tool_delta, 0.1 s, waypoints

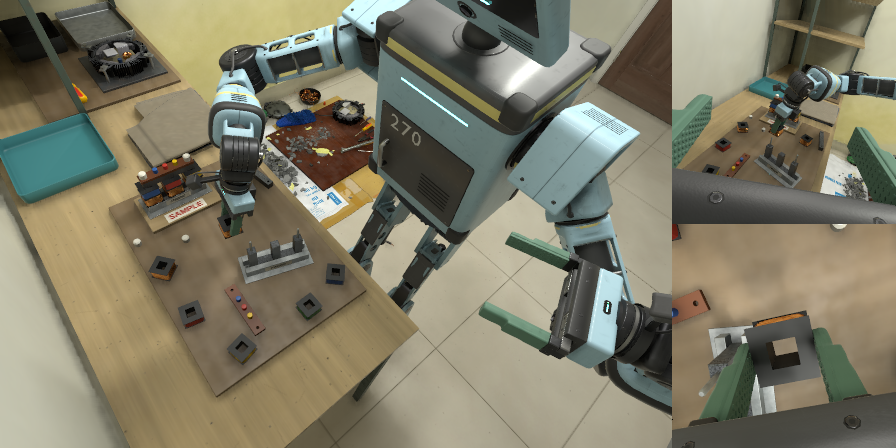R -177 757 535, -18 98 -11, -50 0 86, 46. L 252 404 228, -86 7 51, 51 1 86, 110. Base. Camera 1709, 8 81 58, 100 -10 0

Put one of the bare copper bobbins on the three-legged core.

R469458448499500503490 L500500500500500500500 B501501500
